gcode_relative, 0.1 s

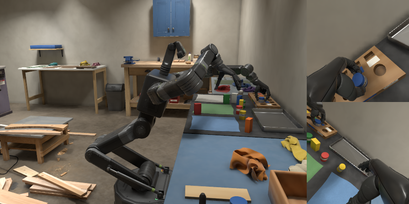R 484 -196 193, 0 0 -100, 100 0 0, 96, tips 15 -12 123, 21 106 124, 4 106 125, -13 107 122, -28 104 102. L 757 171 51, 1 -2 -100, -100 9 -1, 33, tips 15 -21 124, 24 -69 125, 7 -69 125, -10 -43 56, -22 -42 51. Base. Camera 320 -1647 459, -17 96 -24, 99 17 -2

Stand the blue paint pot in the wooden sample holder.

T2 G91 G1 X0.0 Y0.0 Z0.0 A0.0 B0.0 C0.0 S41.7
T2 M100 (thumb) 0.0 3.4 0.0
T2 M100 (index) 0.3 -4.5 0.0
T2 M100 (middle) -0.1 -4.5 0.0
T2 M100 (ring) -0.3 0.2 1.9
